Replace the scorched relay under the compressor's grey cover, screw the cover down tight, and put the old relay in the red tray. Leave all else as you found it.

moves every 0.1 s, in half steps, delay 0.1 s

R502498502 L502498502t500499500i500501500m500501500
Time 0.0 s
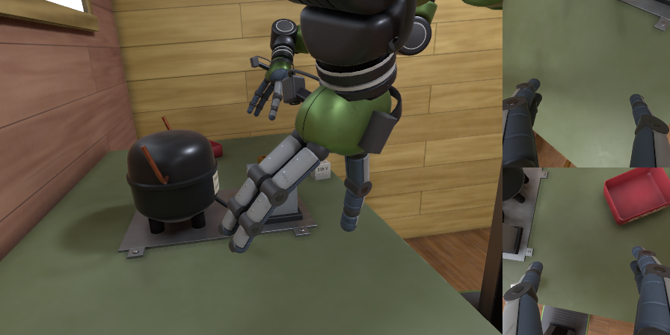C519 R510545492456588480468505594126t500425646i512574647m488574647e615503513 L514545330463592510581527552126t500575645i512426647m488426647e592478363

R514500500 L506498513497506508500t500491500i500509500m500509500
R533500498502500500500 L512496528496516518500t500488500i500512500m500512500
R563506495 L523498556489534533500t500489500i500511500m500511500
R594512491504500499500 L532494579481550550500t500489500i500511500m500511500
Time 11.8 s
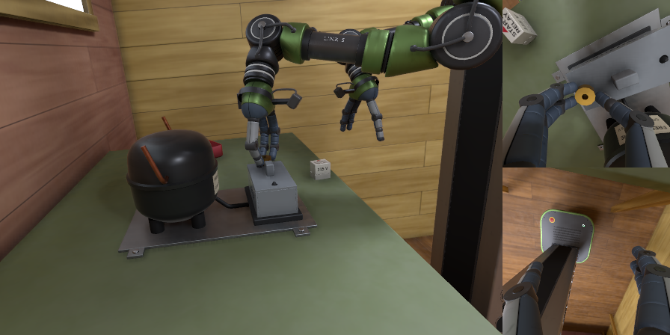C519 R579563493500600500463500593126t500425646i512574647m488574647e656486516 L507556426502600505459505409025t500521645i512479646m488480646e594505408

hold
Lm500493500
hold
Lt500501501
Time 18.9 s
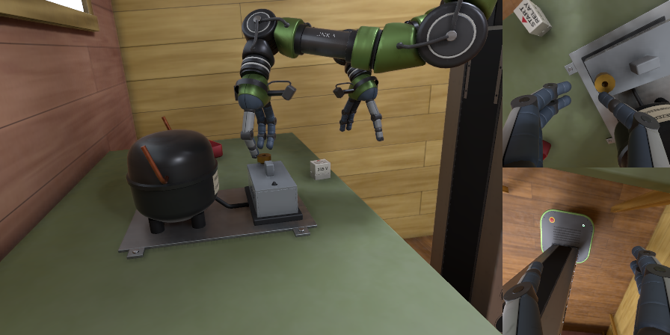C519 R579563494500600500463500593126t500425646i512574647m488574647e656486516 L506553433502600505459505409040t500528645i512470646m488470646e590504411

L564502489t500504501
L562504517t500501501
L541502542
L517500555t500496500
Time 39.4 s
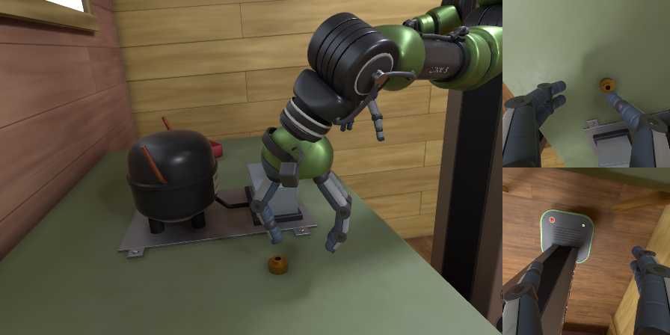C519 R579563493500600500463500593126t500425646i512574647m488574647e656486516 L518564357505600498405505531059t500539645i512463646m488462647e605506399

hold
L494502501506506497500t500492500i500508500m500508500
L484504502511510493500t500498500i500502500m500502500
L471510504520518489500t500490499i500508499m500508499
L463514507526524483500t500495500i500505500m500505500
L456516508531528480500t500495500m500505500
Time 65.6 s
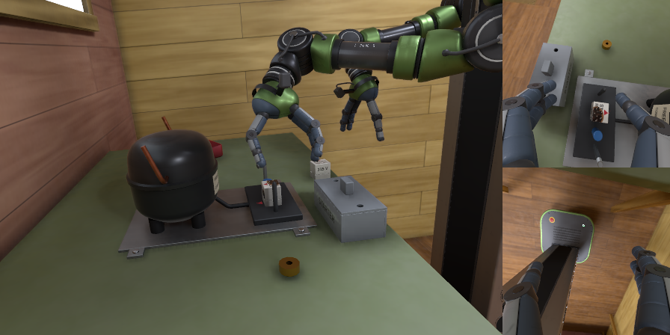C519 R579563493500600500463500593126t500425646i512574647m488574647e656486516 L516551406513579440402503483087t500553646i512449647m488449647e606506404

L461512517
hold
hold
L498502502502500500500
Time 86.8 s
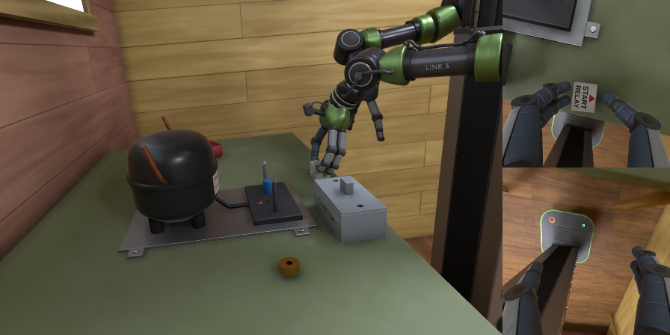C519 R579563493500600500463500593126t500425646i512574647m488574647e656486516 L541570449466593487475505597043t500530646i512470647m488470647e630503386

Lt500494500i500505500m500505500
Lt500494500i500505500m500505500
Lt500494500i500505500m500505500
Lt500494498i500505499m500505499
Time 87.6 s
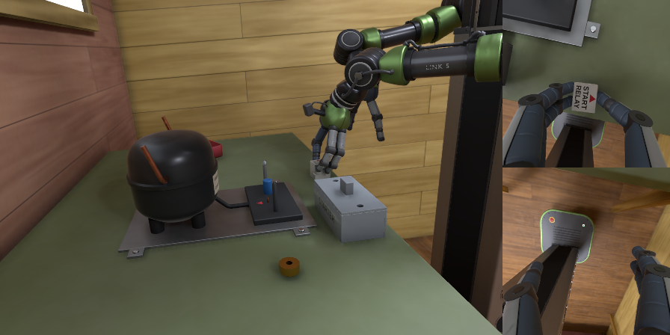C519 R579563493500600500463500593126t500425646i512574647m488574647e656486516 L541570449466593487475505597025t500520645i512477647m488477647e630503386

L500468500i500528488
L498450498493510505500
L495438491482528516500
L490438485466548528500
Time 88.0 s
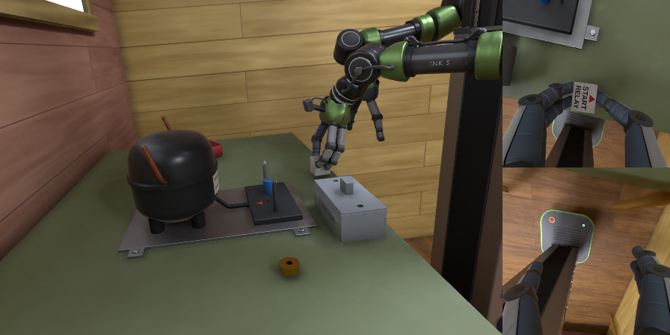C519 R579563493500600500463500593126t500425646i512574647m488574647e656486516 L541567449466593487476505597025t500519644i512477647m488477647e630503385

L487448478454564538500
L483462474446576543500
L482474469439582544500
L480480469436584542500
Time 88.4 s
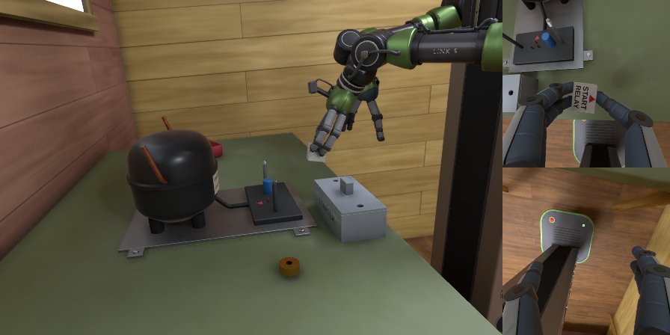C519 R579563493500600500463500593126t500425646i512574647m488574647e656486516 L539558446446582482502523597025t500519644i512477647m488477647e632502382

L480486469434584539500
L478488469432584537500
L478492467433584535500
L478494467431584533500
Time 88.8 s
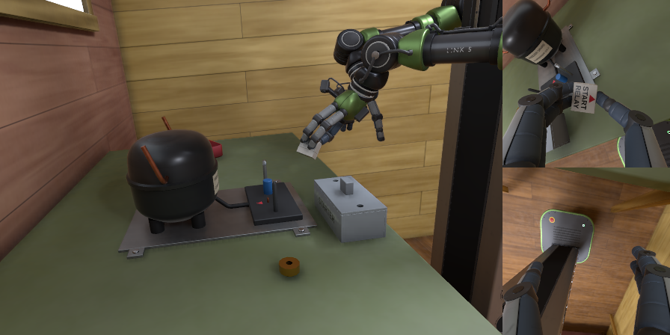C519 R579563493500600500463500593126t500425646i512574647m488574647e656486516 L535555441423562486533557575025t500519644i512477647m488477647e636500379

L478496467429584531500
L476496466428586526500
L475496464426586522500
L475496464425586520500
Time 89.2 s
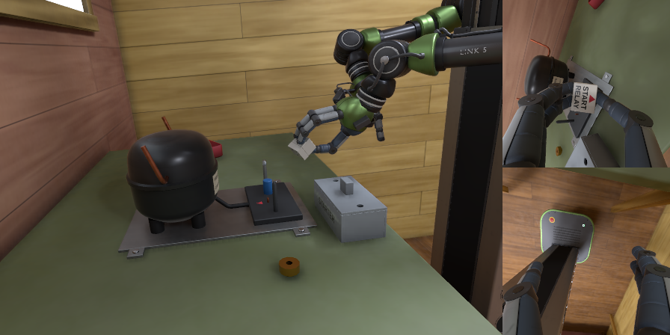C519 R579563493500600500463500593126t500425646i512574647m488574647e656486516 L531554436411546504545584530025t500519644i512477647m488477647e641498379

L475496464425586516500
L475498464425586514500t500470484m500528488
L473496464426586510500
L473498464424586508500
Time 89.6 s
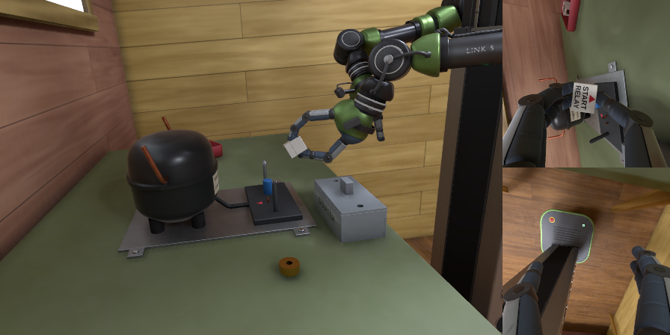C519 R579563493500600500463500593126t500425646i512574647m488574647e656486516 L527553431414543527537590476025t500519644i512477647m488477647e646498386

L470496466425586504500
L470496466425586500500
L470496466424586498500
L470496468426588494500
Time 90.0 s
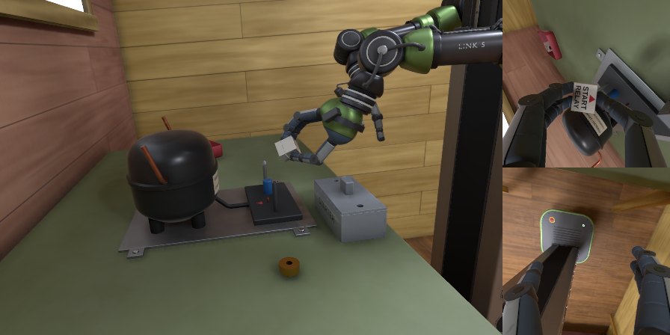C519 R579563493500600500463500593126t500425646i512574647m488574647e656486516 L523553426429555544513572431025t500519644i512477647m488477647e643500394

L472498468424588492500
L472498470427588488500
L474498472425588486500
L473498474427586484500
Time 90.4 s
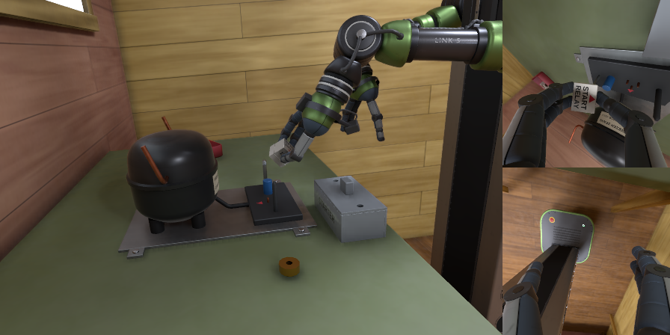C519 R579563493500600500463500593126t500425646i512574647m488574647e656486516 L519553421454576546477540411025t500519644i512477647m488477647e634503398

L473498474426586482500
L473500474426586478500
L471500476427586476500
L473504476427584472500
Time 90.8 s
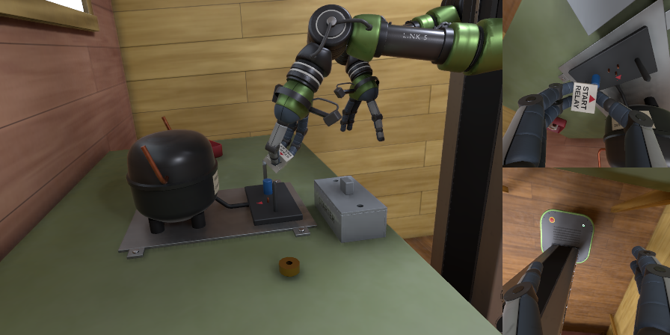C519 R579563493500600500463500593126t500425646i512574647m488574647e656486516 L515553417479594528440511421025t500519644i512477647m488477647e622506400

L473506476430584468500t500471485
L473508476432580468500
L475508478436576467500
L480508483446564470500
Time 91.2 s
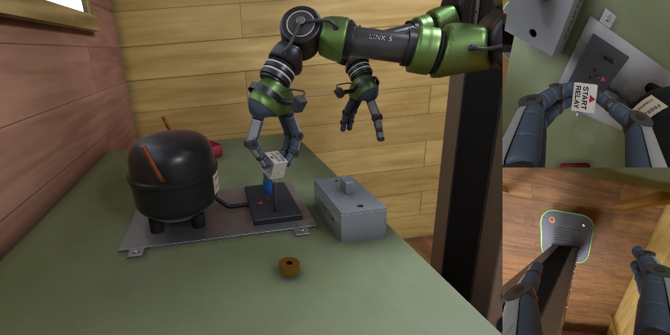C519 R579563493500600500463500593126t500425646i512574647m488574647e656486516 L512554413501600496412499453025t500520644i512477647m488477647e610507402

L486506486457548476500
L491504491472532484500
L495502493483520492500
hold
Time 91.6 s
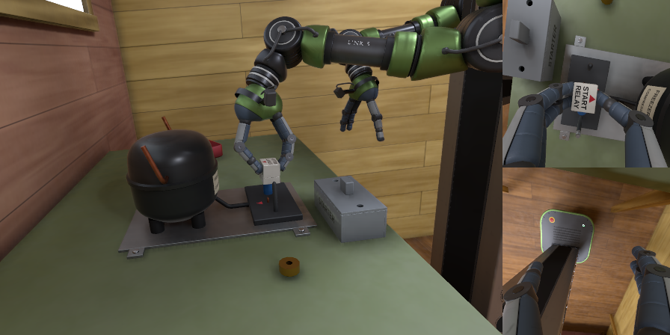C519 R579564493500600500463500593126t500425646i512574647m488574647e656486516 L509556410509594469402503481025t500520644i512477647m488477646e603506404

hold
hold
hold
hold
hold
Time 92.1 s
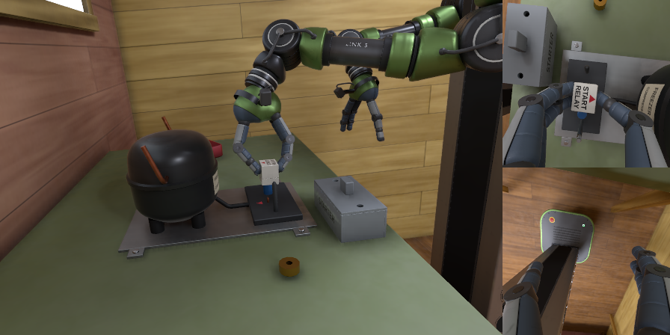C519 R579564493500600500463500593126t500425646i512574647m488574647e656486516 L509556409509593465401504486025t500520644i512477647m488477646e603506404

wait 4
L502498500
hold
hold
L504514499500498498500
L505530497501498496500
L505540495
L503540496
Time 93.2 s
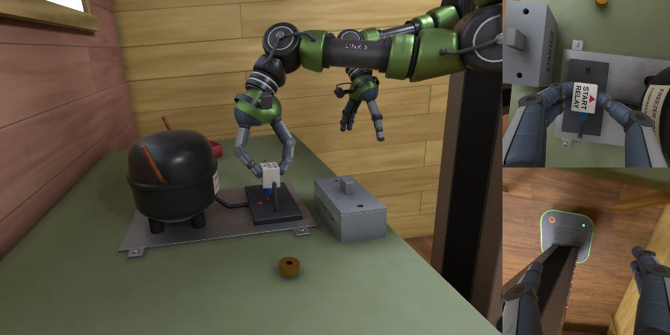C519 R579564493500600500463500593126t500425646i512574647m488574647e656486516 L509558409511593465401506485025t500520644i512477647m488477646e603506404

L502534498
L502528500
L502524500
L502520500
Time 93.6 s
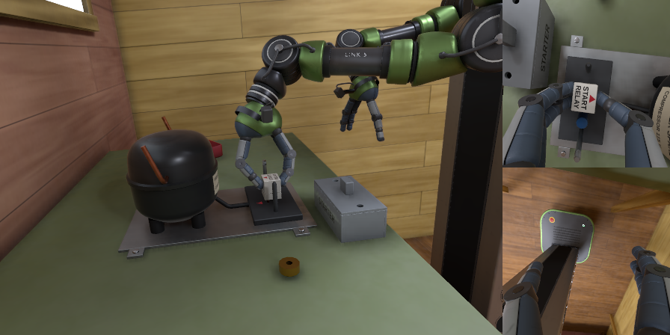C519 R579564493500600500463500593126t500425646i512574647m488574647e656486516 L509563409511593465401506485025t500520644i512477647m488477646e602506404

L502518500
L502516500502500500500
L502516500
hold
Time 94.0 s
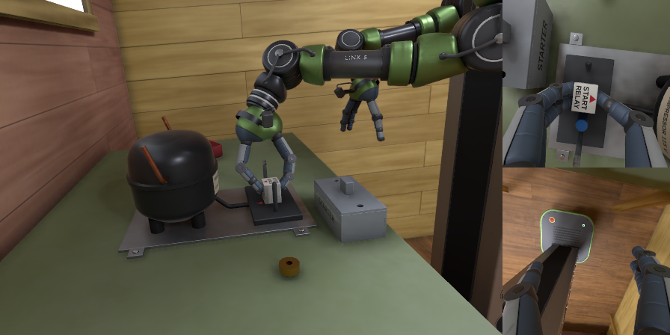C519 R579563493500600500463500593126t500425646i512574647m488574647e656486516 L509565409511593465401506485025t500520644i512478646m488478646e602506404

hold
hold
hold
hold
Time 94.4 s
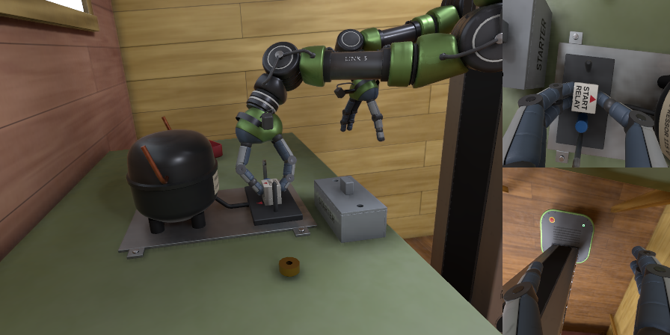C519 R579564493500600500463500593126t500425646i512574647m488574647e656486516 L509566409511593466401506485025t500520644i512478646m488478646e602506404

L502504500t500477491i500521492m500521492
L502500500t500492498i500508498m500508498
Lt500501500i500499500m500499500
L502496500t500502500i500498500m500498500
L502484498t500502500i500497500m500497500
L502468498t500503500i500496500m500496500
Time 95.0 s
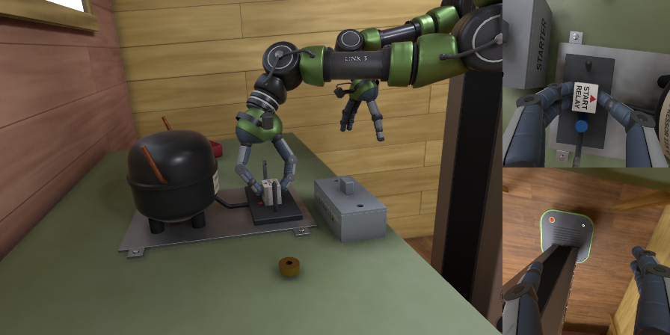C519 R579564493500600500463500593126t500425646i512574647m488574647e656486516 L509566409511593466401506485030t500523645i512476646m488475646e602506404

L506454501i500497500m500497500
L512450502t500503500i500499500m500499500
L533460507t500503500
L551476511i500499500m500499500
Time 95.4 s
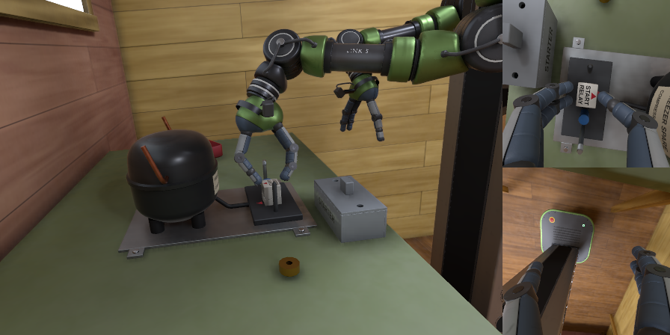C519 R579563493500600500463500593126t500425646i512574647m488574647e656486516 L510560409511593466401506485036t500526645i512473646m488473646e603506404

L549496511t500502500
L533510507
L516518502
L506524499
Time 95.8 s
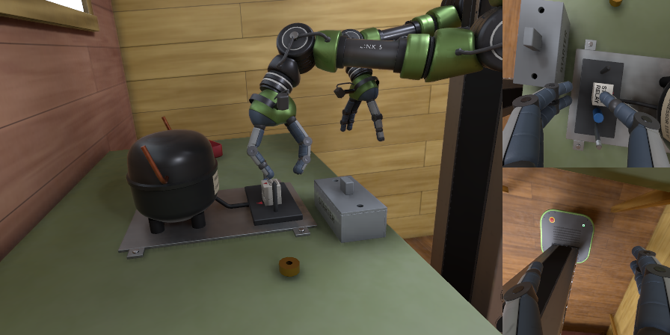C519 R579563493500600500463500593126t500425646i512574647m488574647e656486516 L517558410511593466401506485039t500528645i512472646m488472646e609507402

L503524496
L503524496
Lt500502501
Lt500504502
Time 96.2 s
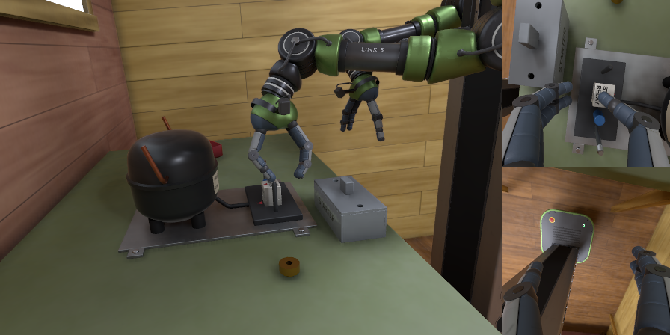C519 R579563494500600500463500593126t500425646i512574647m488574647e656486516 L517560410510593465401505485037t500526644i512472646m488472646e609507402

hold
L505518497t500505502
Lt500506503
hold
L505516497t500512503i500496500m500496500
L505500497t500523502i500487500m500487500
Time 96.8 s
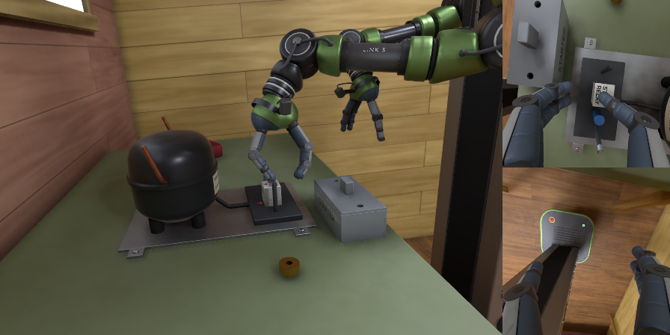C519 R579564494500600500463500593126t500425646i512574647m488574647e656486516 L517560410509593465401504485037t500526644i512472646m488472646e610507402

L507482495499500494500t500535500i500480500m500480500
L522458485486498496500t500540498i500480500m500481500
L544438472472498498500t500530495i500487500
L576438458454496498500t500502500
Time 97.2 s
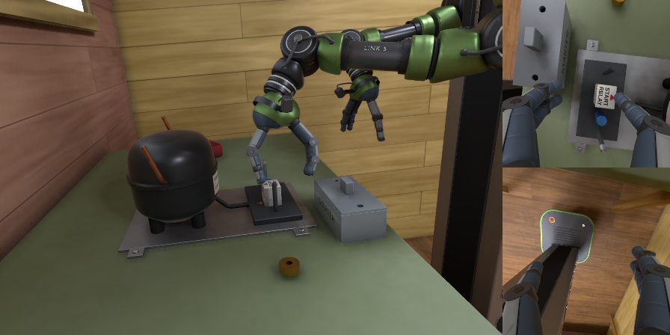C519 R579564493500600500463500593126t500425646i512574647m488574647e656486516 L518559410510593464401505485086t500557646i512454647m488454647e610507402

L602454447438498496500t500489502
L611486444430500492500t500486502
L602512447429504490500m500499500
L578526458441504492500
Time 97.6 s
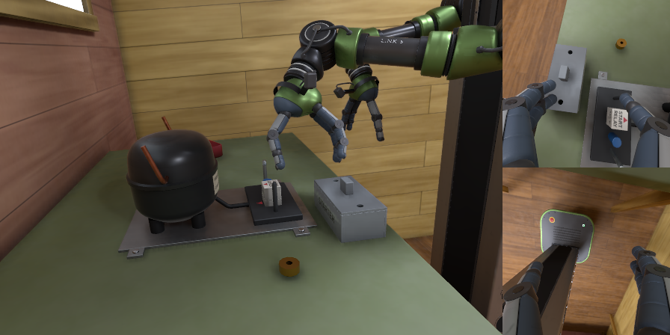C519 R579563493500600500463500593126t500425646i512574647m488574647e656486516 L531551402512580441402502483091t500557645i512448647m488449647e617506398

L555526469454506494500
L533518482472504496500
L517512490
hold
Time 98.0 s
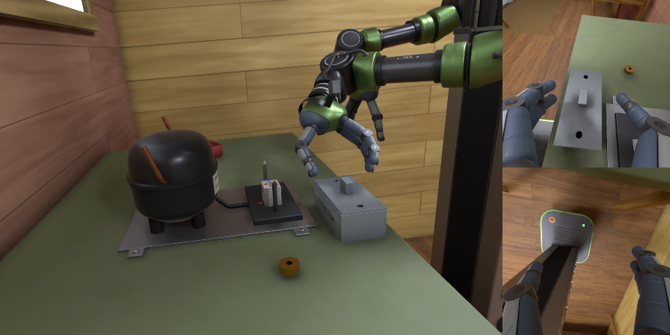C519 R579563493500600500463500593126t500425646i512574647m488574647e656486516 L541554396513560421401501485088t500554645i512448647m488448647e621506394

hold
hold
hold
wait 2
L500516500
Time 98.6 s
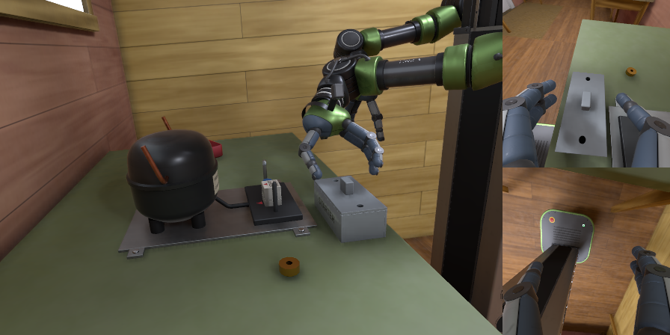C519 R579563493500600500463500593126t500425646i512574647m488574647e656486516 L542554395513558419401502485088t500554645i512448647m488448647e621506394

L500536500498502500500
L500558498
L500570498
L500564500
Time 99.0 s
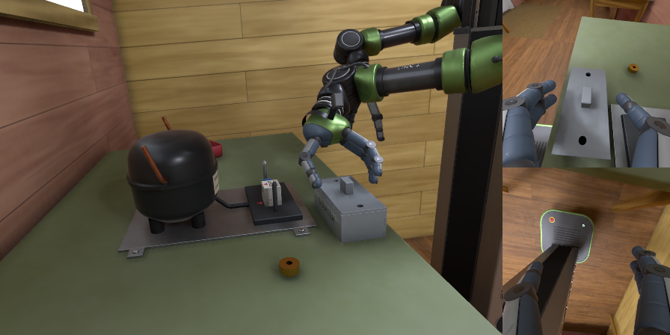C519 R579563493500600500463500593126t500425646i512574647m488574647e656486516 L542560395513557419401502486088t500554645i512448647m488448647e620506394

L500550500
L500532500
hold
L500508500
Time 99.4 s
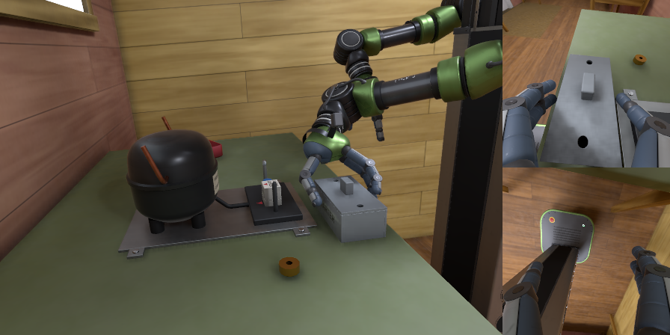C519 R579563493500600500463500593126t500425646i512574647m488574647e656486516 L542568395513557419401502486088t500554645i512448647m488448647e618506396

hold
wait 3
Lt500494500i500504500m500505500
hold
Lt500494500i500504500m500505500
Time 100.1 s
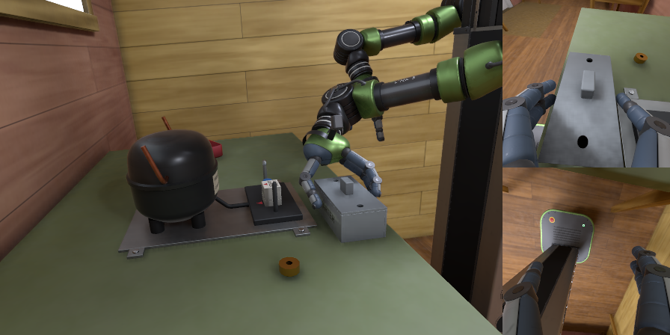C519 R579563493500600500463500593126t500425646i512574647m488574647e656486516 L542568395512557419401502486086t500552645i512449647m488449647e618506396

Lt500495500i500505500m500505500
Lt500494500m500505500
Lt500495500i500505500m500505500
Lt500499500i500505500m500501500
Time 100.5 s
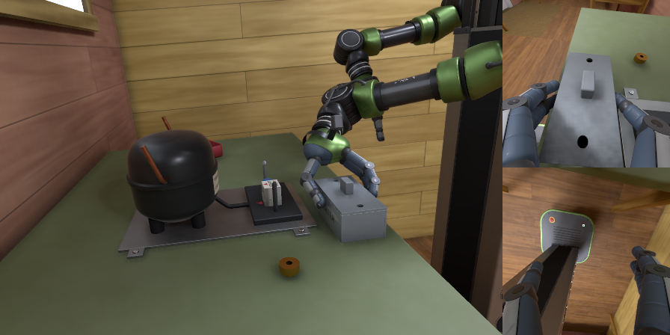C519 R579563493500600500463500593126t500425646i512574647m488574647e656486516 L542568395512557419401502486073t500545645i512454647m488455647e618506396

Li500500499
Lt500491500i500505500m500506500
Lt500481498i500512499m500513499
Lt500475496i500518499m500519498
Lt500477496i500518498
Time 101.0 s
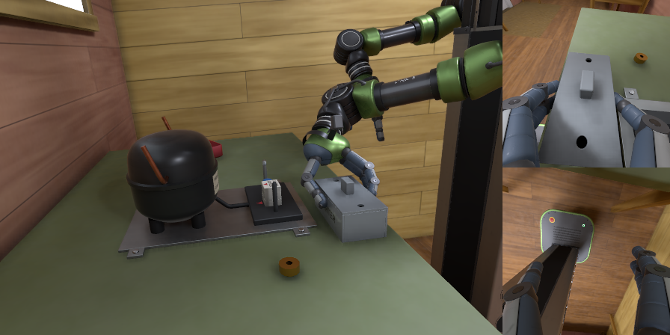C519 R579563493500600500463500593126t500425646i512574647m488574647e656486516 L542568395512557419401502486069t500542645i512456647m488456647e618506396

L502490500t500477496i500520498m500521498
L502470500
L495440503502500502500
L483410508503498505500
L463392519507496509500
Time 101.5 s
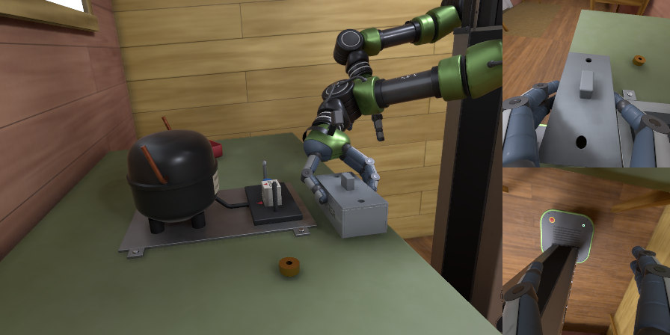C519 R579563493500600500463500593126t500425646i512574647m488574647e656486516 L542565395512557419401502486068t500542645i512456647m488456647e619506395

L437388536509496511500
L410402550507496511500
L386426563501498504500
L378454568496498497500
